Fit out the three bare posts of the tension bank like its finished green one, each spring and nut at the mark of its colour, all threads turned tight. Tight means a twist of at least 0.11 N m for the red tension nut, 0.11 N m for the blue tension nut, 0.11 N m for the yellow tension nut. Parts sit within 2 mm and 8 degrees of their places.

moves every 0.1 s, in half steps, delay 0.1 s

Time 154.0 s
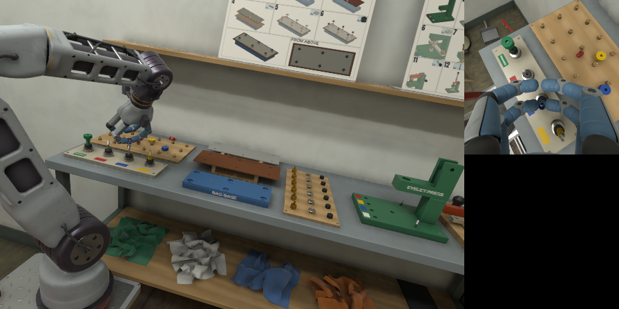C521 R430578451463587533567500575002t518489629i518507628m482513630r482488630e399521352

R500510500
R500510500
R500514500
R498516499
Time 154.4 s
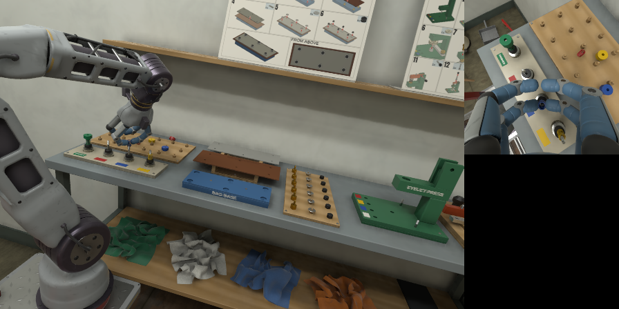C521 R430580451463587533567500575002t518489629i518507628m482513630r482488630e399521352

R498524499
R500530500
R502526501
R500514500
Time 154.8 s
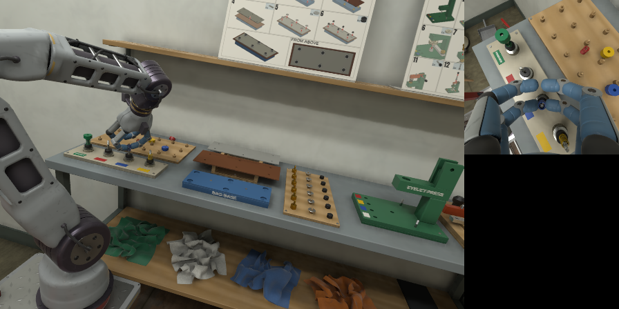C521 R429585451463587533566500575002t518489629i518507628m482513630r482488630e400521353

hold
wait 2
Ri500501500m500496498r500504498
R500498500t500497501i500505502m500500499r500500499
Rt500494502i500510503m500504500r500495500
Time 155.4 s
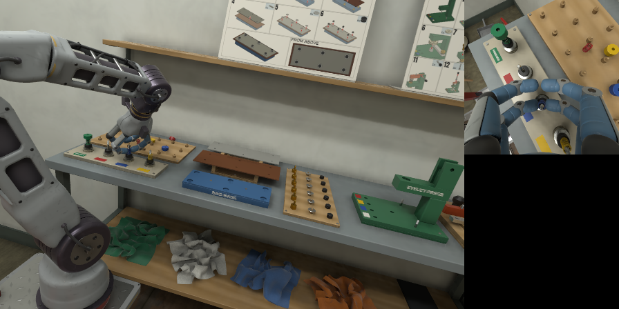C521 R429586451463587533567500575002t518489629i518507628m482513630r482488630e400521353

R500496500t500493501i500510502m500506500r500494500
R498486499499496497500t500495501r500494500
R494472498497490495500r500497500
R489464507496480492500
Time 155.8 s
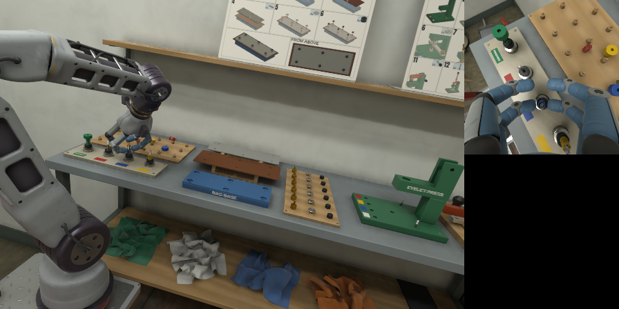C521 R429585450463587533566500575019t518482630i518517630m482517630r482482630e400521352

R485466520495472490500
R483478551494466487500
R485496586494466487500
R489518625493466489500
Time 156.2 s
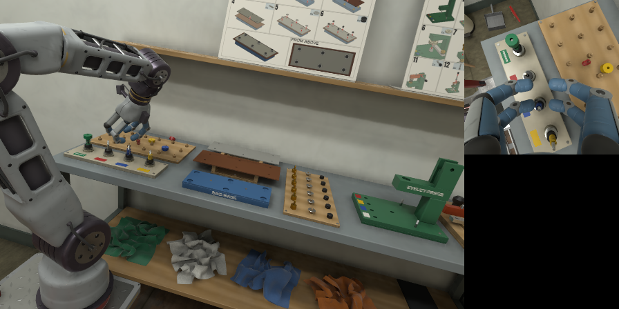C521 R426578457465591522549498587021t518481631i518518630m482519630r482481630e412517360

R493534647492468491500
R494538628496476494500
R496532591499484497500
R499516544
